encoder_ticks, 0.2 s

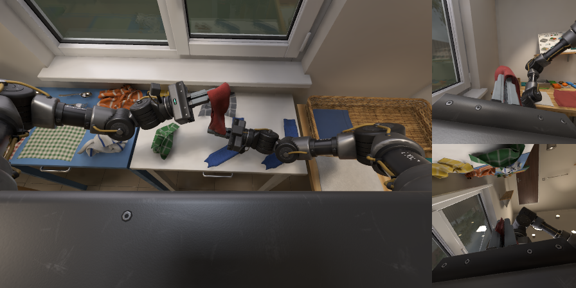R joints 48 32 -108 94 29 20 49, 444 18 975, 22 97 5, -97 22 -4, 4. L joints 69 38 -119 112 40 15 -135, 459 9 1148, 17 -96 22, -93 -23 -28, 4. Torso joints 864. Base. Head 0 64. Camera 112 0 1539, 43 0 -90, 0 -100 0
2596,2409,818,3123,2376,2274,2601,4,2835,2483,699,3327,2505,2224,517,4,864,0,0,2048,2049,2779

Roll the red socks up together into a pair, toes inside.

2658,2417,795,3113,2301,2326,2636,5,2852,2490,693,3340,2485,2207,515,5,864,0,0,2048,2049,2778
